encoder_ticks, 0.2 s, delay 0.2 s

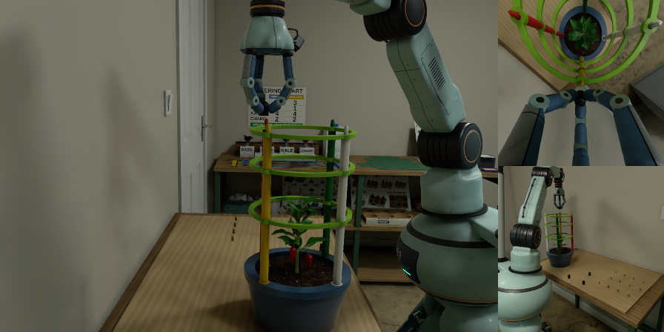R joints -37 25 54 -5 94 -72, 450 320 1222, 0 0 -100, -32 95 0, 12, tips 0 -14 146, 11 6 145, -12 6 145. Torso joints 271. Base. Camera 458 1079 1257, 2 -98 -19, -100 -3 2
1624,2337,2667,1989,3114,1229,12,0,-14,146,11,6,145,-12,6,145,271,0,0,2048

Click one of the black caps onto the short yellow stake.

1625,2334,2675,1996,3105,1233,0,0,-2,139,-3,-2,136,2,-2,136,272,0,0,2048
